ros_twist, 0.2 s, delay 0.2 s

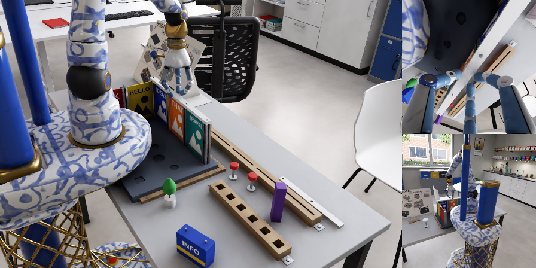R 365 70 196, -6 -11 -99, 100 0 -6, 23, tips 0 -25 147, 14 11 144, -11 10 143. Base. Camera -171 -903 735, 46 71 -54, 84 -53 2

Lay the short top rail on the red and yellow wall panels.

twist: {linear: {x: 0.048, y: -0.134, z: 0.018}, angular: {x: 0.04, y: -0.02, z: -0.88}}
gripper: {position: 0.057}
thumb: {thumb_x: 0.000, thumb_y: -0.005, thumb_z: 0.000}
index: {index_x: 0.013, index_y: 0.003, index_z: 0.002}
middle: {middle_x: -0.017, middle_y: 0.008, middle_z: 0.003}
cmd_vel: {linear: {x: 0.000, y: 0.000}, angular: {z: 0.00}}
